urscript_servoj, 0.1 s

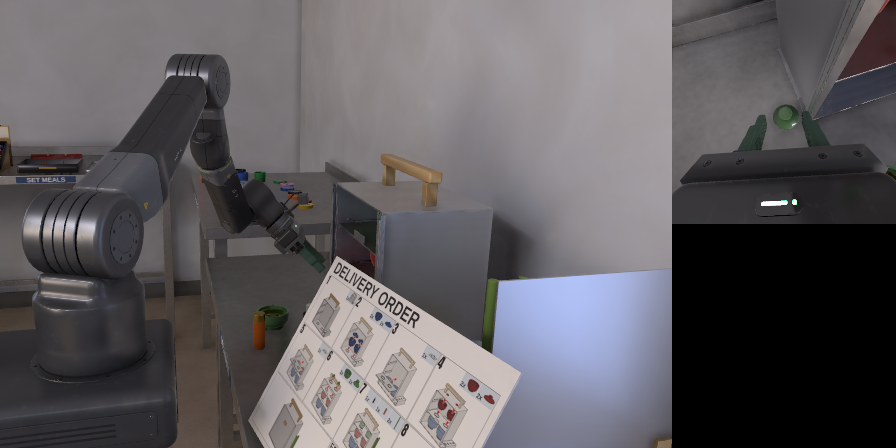R joints -63 69 71 -64 50 -54, 522 503 860, 69 -17 -71, -25 -97 0, 50. Torso joints 508. Base. Camera 169 -844 1306, 27 93 -24, 96 -27 3
servoj([-1.0967, 1.2022, 1.2438, -1.1252, 0.8694, -0.9496])
rq_move(138)
set_torso([0.508])
set_base([0.000, 0.000, 0.0000])

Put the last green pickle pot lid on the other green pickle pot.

servoj([-1.0853, 1.2231, 1.2347, -1.1409, 0.8579, -0.9392])
set_base([0.000, 0.000, -0.0001])
